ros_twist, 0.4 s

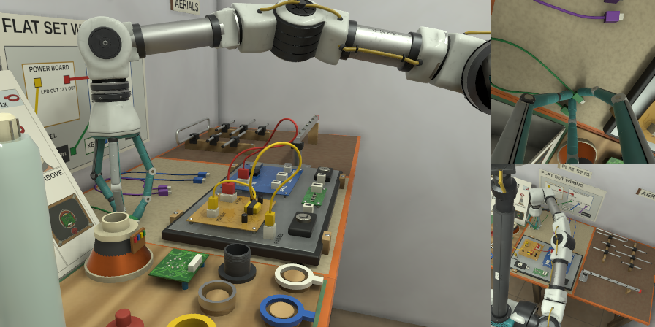R 724 148 754, -5 1 -100, -100 2 5, 8, tips 0 -7 200, 14 8 202, -7 2 201. Base. Camera 315 671 1042, 32 -90 -29, -94 -34 1

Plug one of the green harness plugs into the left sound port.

twist: {linear: {x: 0.000, y: 0.000, z: 0.000}, angular: {x: 0.00, y: 0.00, z: 0.00}}
gripper: {position: 0.000}
thumb: {thumb_x: 0.000, thumb_y: 0.007, thumb_z: -0.005}
index: {index_x: 0.000, index_y: 0.000, index_z: 0.000}
middle: {middle_x: 0.009, middle_y: 0.004, middle_z: -0.007}
cmd_vel: {linear: {x: 0.000, y: 0.000}, angular: {z: 0.000}}
